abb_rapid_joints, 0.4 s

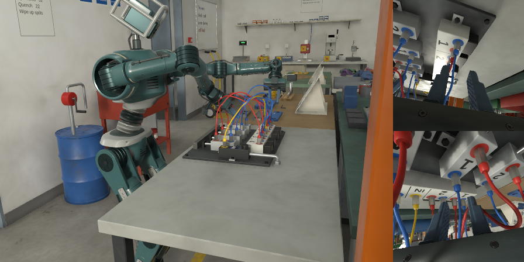R joints 104 -3 -115 103 -136 47 -91, 431 175 127, 51 51 -69, -71 71 -1, 28. L joints 80 49 -71 45 -65 93 92, 574 373 165, 6 -61 -79, 100 10 0, 28. Torso joints 419. Base. Camera 836 -1325 469, -36 90 -26, 93 37 -3
T_ROB_R: MoveAbsJ [103.6,-2.7,-115.2,102.9,-136.0,47.1,-91.3], vmax, fine, tool0;
T_ROB_R: g_MoveTo 28.2;
T_ROB_L: MoveAbsJ [80.4,49.0,-71.0,44.6,-64.6,93.2,92.1], vmax, fine, tool0;
T_ROB_L: g_MoveTo 28.3;
Set_torso [418.8];
Set_base [0.0,0.0,0.0];

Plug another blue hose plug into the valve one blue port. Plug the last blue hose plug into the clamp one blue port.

T_ROB_R: MoveAbsJ [119.6,3.9,-106.5,110.2,-115.2,48.0,-100.0], vmax, fine, tool0;
T_ROB_L: MoveAbsJ [82.1,54.4,-70.2,47.4,-65.0,89.6,101.6], vmax, fine, tool0;
Set_torso [418.0];
Set_base [0.0,-0.1,0.0];
